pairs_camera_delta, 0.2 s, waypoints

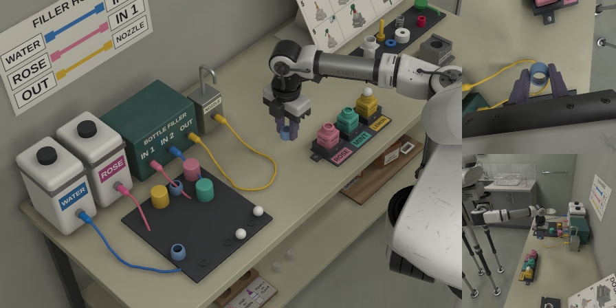R 136 -55 1865, 6 70 71, 70 48 -53, 31. Base. Camera 1426, -7 -70 -72

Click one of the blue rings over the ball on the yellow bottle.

position x=+79 y=-53 z=+32 rotation rx=+0.1 ry=-0.3 rz=-0.4 grip=-5 | base forward=+0 left=+0 turn_left=+0.0
